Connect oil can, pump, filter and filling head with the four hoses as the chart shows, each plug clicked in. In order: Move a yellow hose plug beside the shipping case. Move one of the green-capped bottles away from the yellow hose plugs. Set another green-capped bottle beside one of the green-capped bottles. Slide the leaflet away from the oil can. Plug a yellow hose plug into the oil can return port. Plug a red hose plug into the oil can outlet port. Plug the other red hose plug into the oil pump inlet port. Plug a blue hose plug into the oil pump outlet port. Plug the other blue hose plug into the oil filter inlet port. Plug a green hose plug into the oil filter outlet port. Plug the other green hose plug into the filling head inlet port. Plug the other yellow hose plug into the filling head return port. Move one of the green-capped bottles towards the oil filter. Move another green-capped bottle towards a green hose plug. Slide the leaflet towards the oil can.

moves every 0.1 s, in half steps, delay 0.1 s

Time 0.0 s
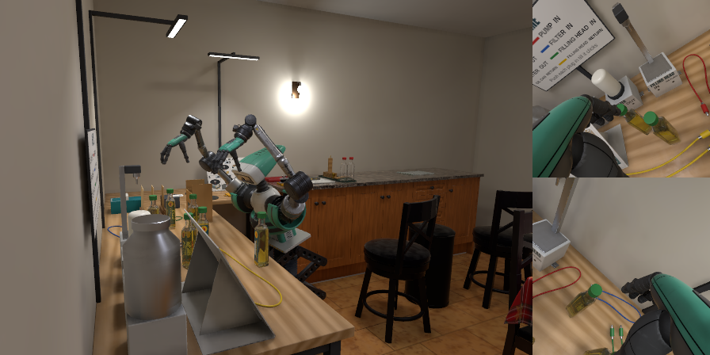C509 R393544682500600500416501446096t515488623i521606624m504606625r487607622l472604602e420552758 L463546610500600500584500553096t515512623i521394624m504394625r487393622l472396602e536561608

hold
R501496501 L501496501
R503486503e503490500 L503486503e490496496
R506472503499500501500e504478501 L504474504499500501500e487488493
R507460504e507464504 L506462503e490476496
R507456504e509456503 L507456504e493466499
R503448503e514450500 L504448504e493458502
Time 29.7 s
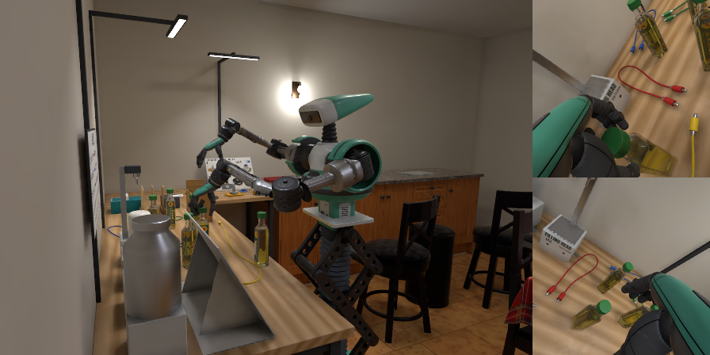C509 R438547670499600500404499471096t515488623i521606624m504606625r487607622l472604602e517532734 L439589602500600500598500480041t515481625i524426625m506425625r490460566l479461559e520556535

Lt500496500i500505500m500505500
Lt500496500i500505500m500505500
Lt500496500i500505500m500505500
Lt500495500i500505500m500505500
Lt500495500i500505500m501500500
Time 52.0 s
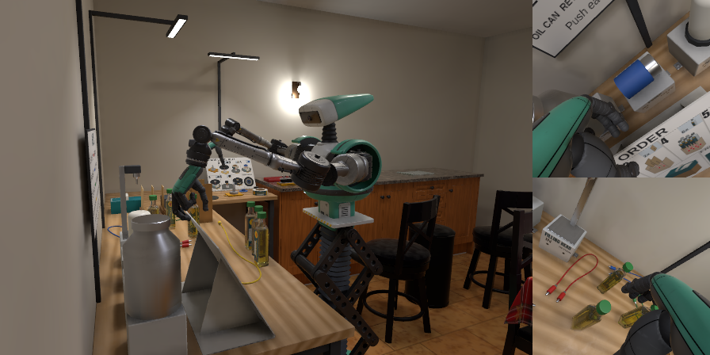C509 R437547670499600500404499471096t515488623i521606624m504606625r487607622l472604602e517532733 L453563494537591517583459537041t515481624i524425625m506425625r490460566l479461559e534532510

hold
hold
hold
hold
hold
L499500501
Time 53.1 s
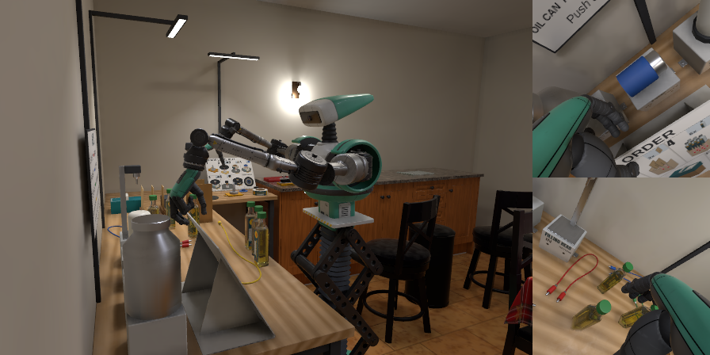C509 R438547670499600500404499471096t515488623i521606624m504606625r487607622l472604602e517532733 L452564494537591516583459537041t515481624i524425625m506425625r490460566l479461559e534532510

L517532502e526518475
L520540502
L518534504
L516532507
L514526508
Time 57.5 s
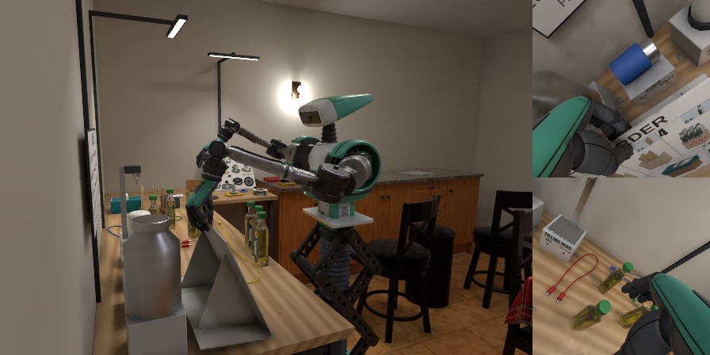C509 R438547670500600500404500471096t515488623i521606624m504606625r487607622l472604602e517532733 L464570498528595512586469539000t517458624i528447625m507446624r490459557l478458552e554540496

L553456523492500520500m498513493r500499499
L558460520492502517500i499516492m496511494r500499499
L565466515495502514500
L572480505497500509500t505469483i501515493m496512493
L576490498m498514492
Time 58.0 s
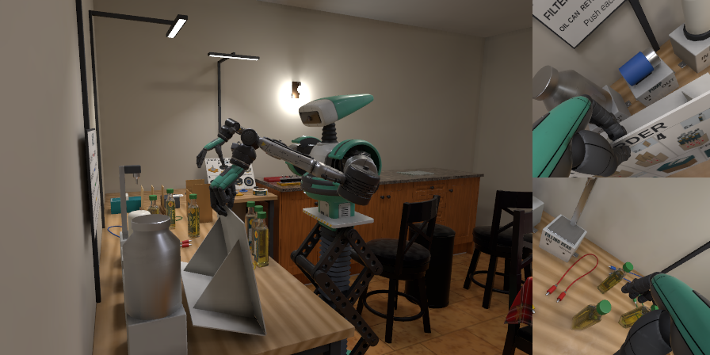C509 R437547670500600500404500471096t515488623i521606624m504606625r487607622l472604602e517532733 L478561502513599505590486541000t512458623i520447625m507445625r490457556l478458551e573539491

L578496494500500500500
L578496494t507469484i493513494m500516491
L578496494500502500500
L580496494t509470484
L580498494500500500500
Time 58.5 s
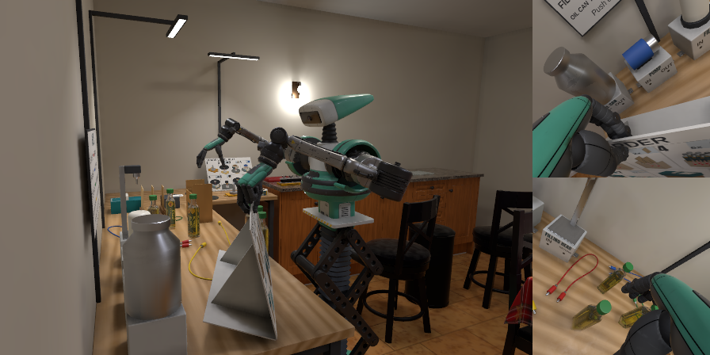C509 R438547670500600500404500471096t515488623i521606624m504606625r487607622l472604602e517532733 L497561501511599504591488540000t509457623i522450624m508444625r490457556l478458551e595535490

L579496492t512470484
L578498494501500501500
L578498494e591474537
L579498495t513470484m497518490e589482543
L578496494500502500500
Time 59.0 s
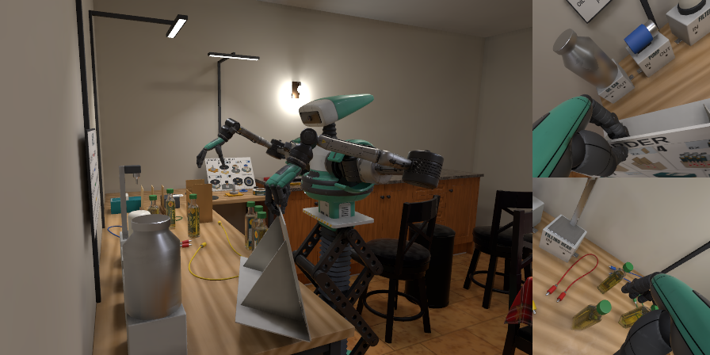C509 R438547670500600500404500471096t515488623i521606624m504606625r487607622l472604602e517532733 L517561499510599505591489540000t510457623i522449624m508444625r490457556l478458551e619528498

L578498494
L573500493
L549512489501500496500t514470484
L521524484504500490500
L490532482505500486500
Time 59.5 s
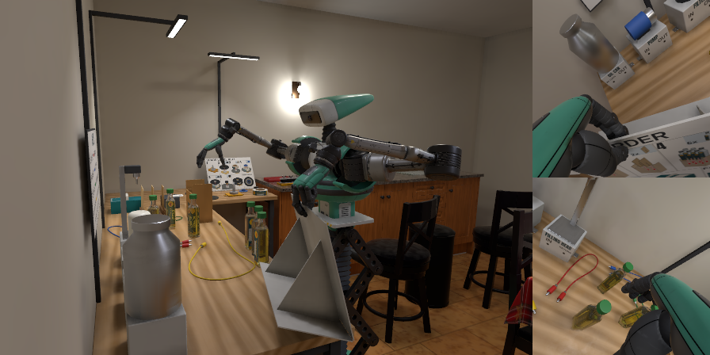C509 R438547671499600500404499471096t515488623i521606624m504606625r487607622l472604602e517532734 L534562497511599505591488540000t510457623i522448625m506444625r490457556l478458551e633526508

L471532481507500484500t515470483m499518489
L463528484507500484500
L461520485507500484500
L461516485507500484500
L464516485505500486500
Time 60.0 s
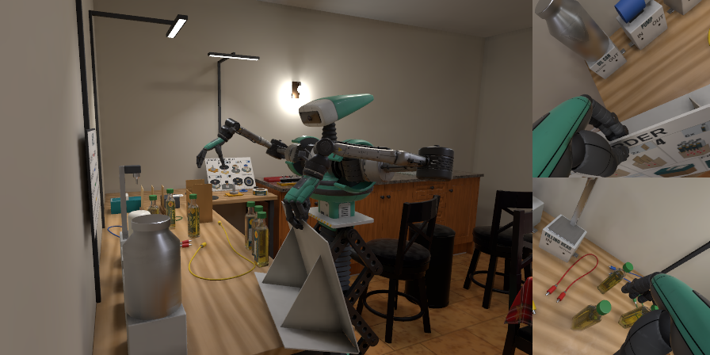C509 R438547670499600500404499471096t515488623i521606624m504606625r487607622l472604602e517532733 L527570493525596511588473538000t511458623i522448625m505445625r490457556l478458551e619528498

L467516485504500487500
L470512488504500487500
L473512488505500489500
L477512489504500490500
L486506495t515469483i498515492m500517490
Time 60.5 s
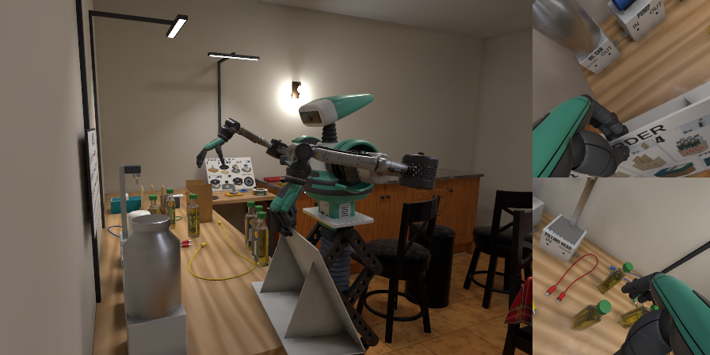C509 R438547670499600500404499471096t515488623i521606624m504606625r487607622l472604602e517532733 L520573490535592516585461537000t512458623i522447625m505445624r490457556l478458551e606532493

hold
L500498500
hold
hold
hold
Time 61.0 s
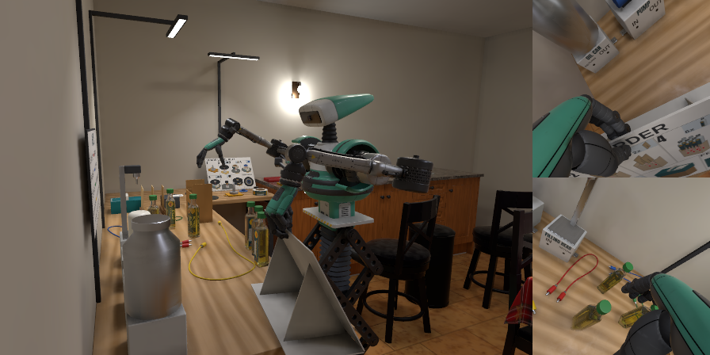C509 R438547670499600500404499471096t515488623i521606624m504606625r487607622l472604602e517532733 L518574489537592516584460537000t514458623i525447624m507445624r490457556l478458551e604533492

Lt513470483i494516492
L500500500
hold
L501500501
hold
Lt512469483i491517492
hold
Lt507484493i495509496m499509495
L500500500t500501500i501500500m500501500
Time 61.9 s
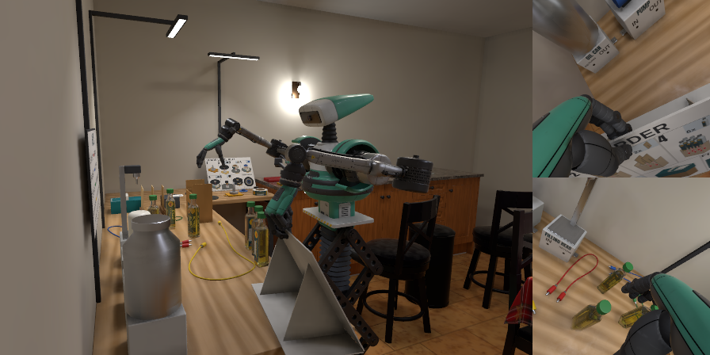C509 R438547670499600500404499471096t515488623i521606624m504606625r487607622l472604602e517532733 L518574489537592516584460537000t515458623i527448625m507445624r490457556l478458551e604533492

Li501499499m500499500
Lt500501500i501499499m500498500
Lt501501499i501498499m500498499
Lt501502500i500498500m500498500
Lt500510500i499490500m500491500r500501504l500501503
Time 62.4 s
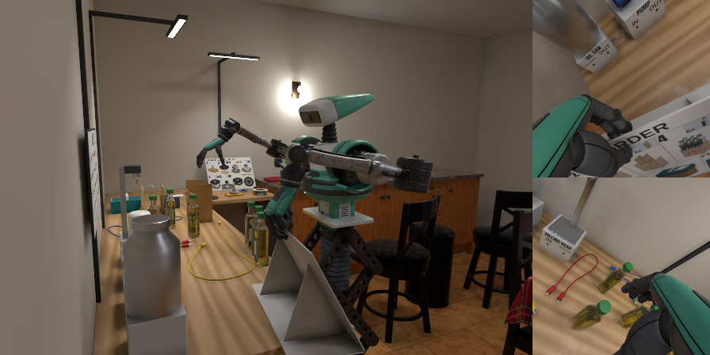C509 R438547670499600500404499471096t515488623i521606624m504606625r487607622l472604602e517532733 L518574489537592516584460537002t515461623i529445624m507442625r490457556l478458551e604533492

Lt500515501i498483500m500484500
Li495482500m499484500r500502507l501502506
Lt500508501i497491501m499493500
Li497500501m499501500r500500504l500500503
L500500500m500504500r500500502l500500502
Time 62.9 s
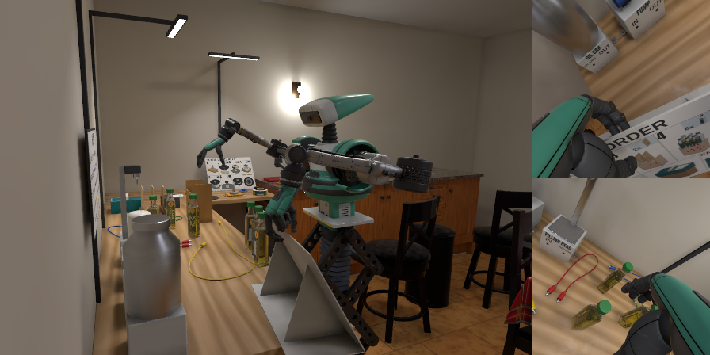C509 R438547670499600500404499471096t515488623i521606624m504606625r487607622l472604602e517532733 L518574489537592516584460537034t515476624i525427625m507426625r490459563l479461557e604533492

L496492499r500500502
L489474495l501500502
L480460492r500500502
L476456491l501500501
L476458491
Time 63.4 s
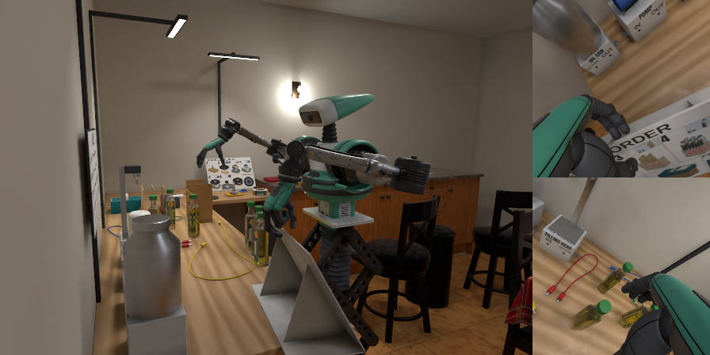C509 R438547670499600500404499471096t515488623i521606624m504606625r487607622l472604602e517532733 L516569488537592516584460537032t515476625i524430625m507429625r490459566l479460559e599534491

L479458491
L483466492
hold
L499494499
hold
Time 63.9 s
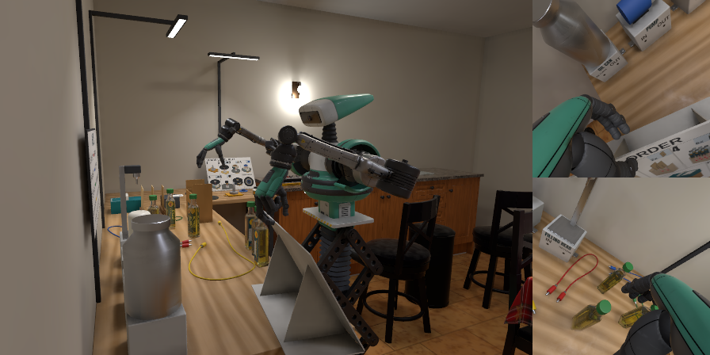C509 R438547670499600500404499471096t515488623i521606624m504606625r487607622l472604602e517532733 L512561486537592516584460537032t515476625i524430625m507430625r490459566l479461559e593535490

hold
L472522509497496511500
L447546518496492524500
L440564528495490531500
L447566530495488531500
L458562529496490527500
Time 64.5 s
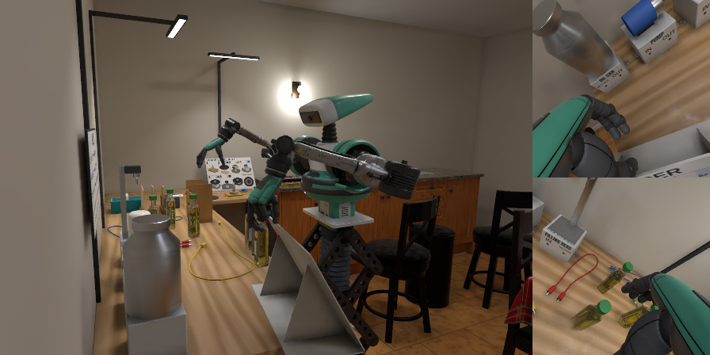C509 R438547670500600500404500471096t515488623i521606624m504606625r487607622l472604602e517532733 L502571490522597515587474542032t515476625i524430625m507430625r490459566l479461559e596537490

L467550523498492523500
L481530515499496516500
hold
hold
hold
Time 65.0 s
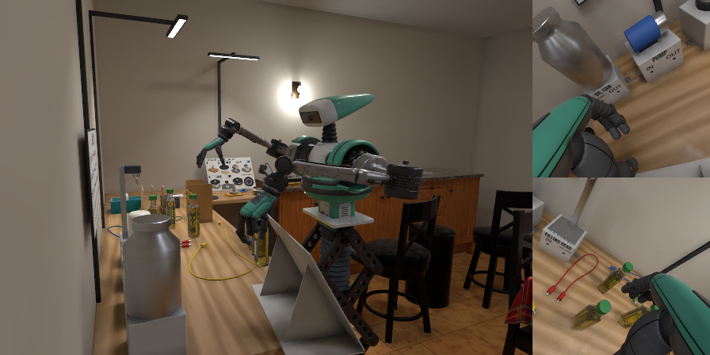C509 R438547670499600500404499471096t515488623i521606624m504606625r487607622l472604602e517532733 L495579494508599514588486546032t515476625i524430625m507430625r490459566l479461559e597537491

L500500500 B500499497
B499496489
B497491476
B495486463
B493481451
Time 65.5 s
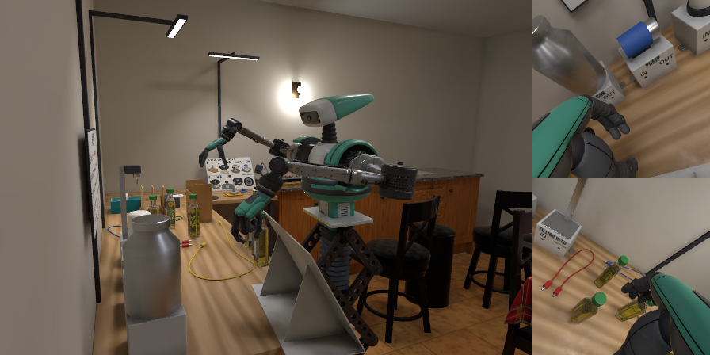C509 R441547681500600500403500477096t515488623i521606624m504606625r487607622l472604602e524532740 L488580501509599514590486541032t515476625i524430625m507430625r490459566l479461559e590537493

B492477441
B491474431
B490472424
B488471420
B488470418
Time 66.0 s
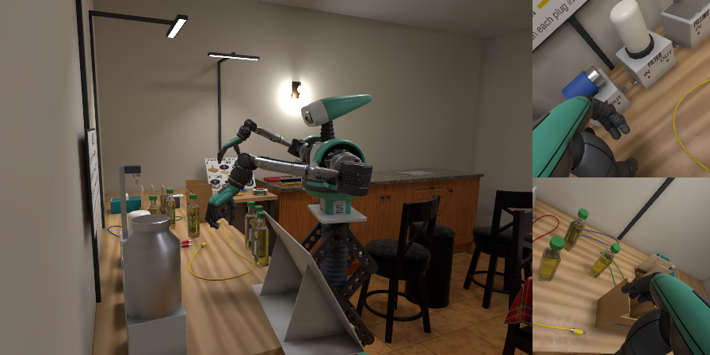C509 R461547725500600500400500501096t515488623i521606624m504606625r487607622l472604602e556532762 L464580540512599511597486518032t515476625i524430625m507430625r490459566l479461559e560537506

B488469418
B489470420
B489472424
B490474430
B492477440
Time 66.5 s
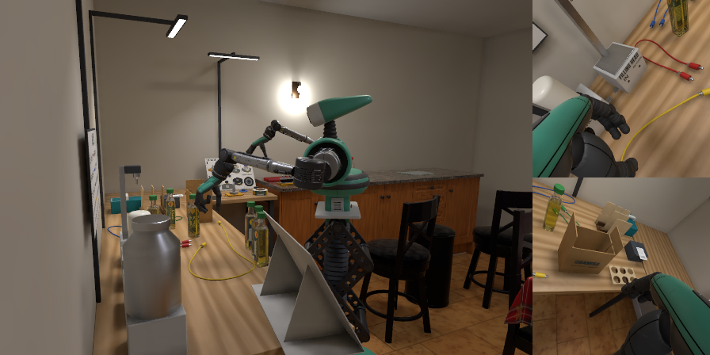C509 R497547767499600500404500528096t515488623i521606624m504606625r487607622l472604602e598532776 L449579588514599507599486491032t515476625i524430625m507430625r490459566l479461559e532537529

B494481451
B495486462
B497490474
hold
hold
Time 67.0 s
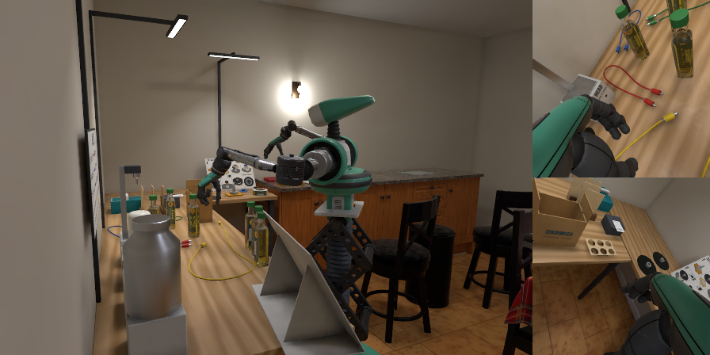C509 R516547782499600500408499540096t515488623i521606624m504606625r487607622l472604602e617532779 L447579610515599505597487479032t515476625i524430625m507430625r490459566l479461559e522537541

hold
hold
hold
hold
hold
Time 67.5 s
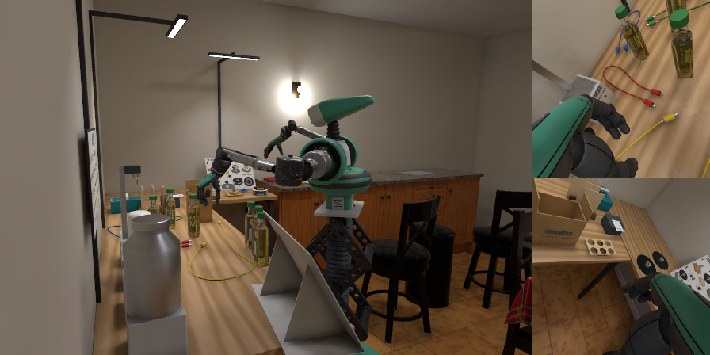C509 R515547782500600500408499540096t515488623i521606624m504606625r487607622l472604602e617532779 L446579610515599506597487479032t515476625i524430625m507430625r490459566l479461559e522537541

hold
hold
L495540514502498504500
L491578530503498508500
L490602543503498511500
